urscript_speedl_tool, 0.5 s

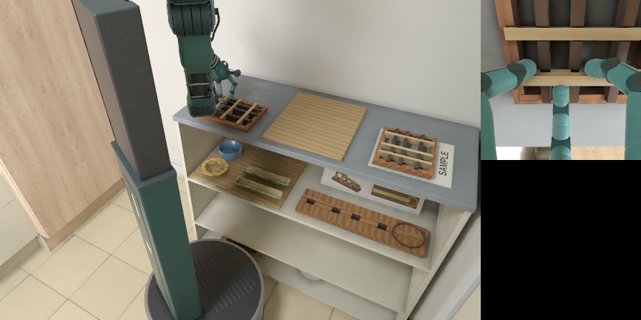R -88 712 1251, 11 99 -7, -85 6 -52, 38, tips 0 -39 153, 33 19 153, -4 2 149. Base. Camera 756, -1 64 77, 100 2 0

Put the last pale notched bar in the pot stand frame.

speedl(in_tool([-0.003, 0.002, 0.020, 0.00, 0.00, 0.00]), a=5)
rq_move(215)
set_thumb([0.000, 0.000, 0.000])
set_index([0.000, 0.000, 0.000])
set_middle([0.000, 0.000, 0.000])
set_base([0.000, 0.000, 0.000])
